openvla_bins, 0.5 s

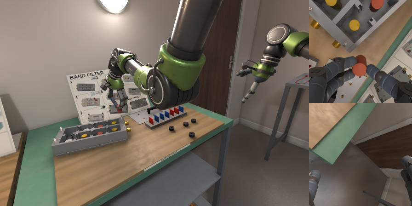R 415 -78 697, -15 44 88, 16 -87 46, 126, tips 0 -75 146, 12 74 147, -12 74 147. L -180 10 740, 6 92 38, -85 -15 50, 15, tips 0 17 145, 12 -15 146, -12 -15 147. Base. Camera 404, -6 -92 -38

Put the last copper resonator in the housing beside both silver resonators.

128 128 128 128 128 128 255 128 128 128 128 128 128 128 128 128 49 151 85 127 107 118 1 128 128 128 128 128 128 128 128 128 128 128 128
